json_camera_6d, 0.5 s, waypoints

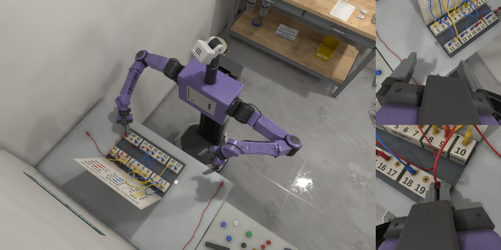R -393 53 1716, 3 95 30, -100 5 -5, 11. L 82 200 1406, -64 45 63, -19 -88 44, 94. Base. Camera 2477, 1 -44 -90
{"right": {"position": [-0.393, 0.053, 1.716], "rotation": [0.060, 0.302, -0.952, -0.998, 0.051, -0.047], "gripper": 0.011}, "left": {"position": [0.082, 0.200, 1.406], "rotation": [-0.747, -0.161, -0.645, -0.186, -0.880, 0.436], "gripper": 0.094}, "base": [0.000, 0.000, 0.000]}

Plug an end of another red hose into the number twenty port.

{"right": {"position": [-0.393, 0.052, 1.714], "rotation": [0.060, 0.305, -0.950, -0.997, 0.061, -0.044], "gripper": 0.021}, "left": {"position": [0.081, 0.201, 1.407], "rotation": [-0.747, -0.159, -0.645, -0.189, -0.880, 0.435], "gripper": 0.094}, "base": [0.000, 0.000, 0.000]}
